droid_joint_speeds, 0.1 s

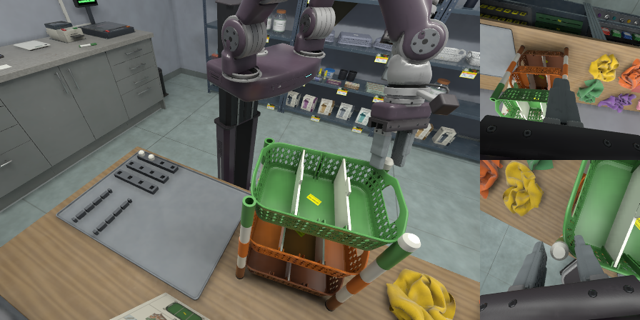R joints -4 31 4 102 -26 27 -123, 540 -199 380, 31 -18 -93, -51 -86 0, 41. L joints -19 2 22 100 23 44 -64, 417 -1 480, 13 -34 -93, 93 37 -1, 0. Torso joints 919. Base. Camera 567 -671 680, -52 51 -68, 67 74 5

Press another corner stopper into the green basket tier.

[0.00, 0.00, 0.00, 0.00, 0.00, 0.00, 0.00, 0.51, 0.00, 0.00, 0.00, 0.00, 0.00, 0.00, 0.00, 1.00, 0.000, 0.000, 0.000, 0.00]
